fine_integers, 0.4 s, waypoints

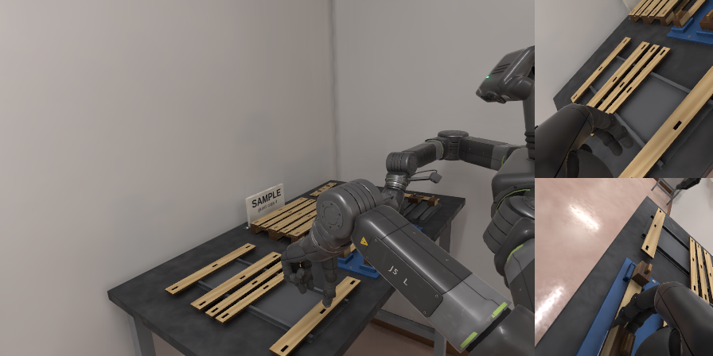R 382 1 37, 0 1 -100, 0 100 1, 34, tips 15 20 124, 24 70 126, 6 70 126, -10 43 56, -22 42 51. L 336 453 128, 0 0 -100, -96 29 0, 41, tips 15 -19 125, 24 -75 126, 6 -75 126, -10 -40 66, -21 -39 60. Base. Camera 14 907 502, 65 -71 -27, -75 -66 -8
38195,140,3722,-31,31366,87,3440,1477,2045,12443,2376,6976,12563,647,6992,12568,-1005,4308,5571,-2182,4153,5058,33583,45253,12829,18735,-25214,26,4105,1483,-1877,12462,2407,-7466,12559,631,-7498,12571,-961,-3987,6639,-2099,-3867,5989,0,0,0

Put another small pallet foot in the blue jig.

38368,-274,7706,-32,31363,99,4478,1476,1702,12440,2380,7654,12562,647,7661,12571,-998,4103,6126,-2146,4007,5498,33590,45243,12842,18733,-25213,27,4135,1493,-1860,12463,2401,-7506,12555,628,-7534,12567,-971,-3991,6601,-2074,-3860,5994,-12,-3,1
